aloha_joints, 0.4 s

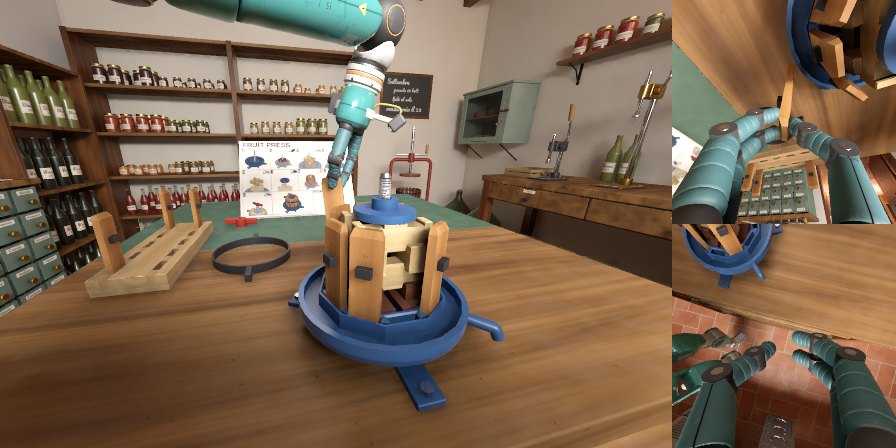R joints 87 86 -68 118 -75 65 -93, 440 -217 203, 21 34 -92, 82 -58 -3, 17, tips 0 -18 146, 12 17 147, -12 17 147. L joints 102 37 -82 50 -91 102 -137, 596 219 188, -5 28 -96, -98 -19 0, 4, tips 0 11 145, 12 -11 146, -12 -10 147. Torso joints 482. Base. Head 24 17. Camera 194 38 242, 87 39 -30, 41 -91 0
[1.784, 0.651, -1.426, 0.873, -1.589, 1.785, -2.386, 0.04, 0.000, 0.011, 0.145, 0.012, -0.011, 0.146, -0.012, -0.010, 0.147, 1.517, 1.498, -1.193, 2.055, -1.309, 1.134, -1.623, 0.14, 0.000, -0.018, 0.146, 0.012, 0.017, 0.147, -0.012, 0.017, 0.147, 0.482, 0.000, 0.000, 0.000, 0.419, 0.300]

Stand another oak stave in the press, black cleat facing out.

[1.865, 0.442, -1.476, 0.896, -1.703, 1.686, -2.770, 0.00, 0.000, -0.002, 0.139, 0.012, 0.000, 0.142, -0.012, 0.001, 0.142, 1.517, 1.498, -1.193, 2.056, -1.309, 1.134, -1.622, 0.14, 0.000, -0.017, 0.146, 0.012, 0.017, 0.147, -0.012, 0.016, 0.147, 0.482, 0.000, 0.000, 0.000, 0.417, 0.300]
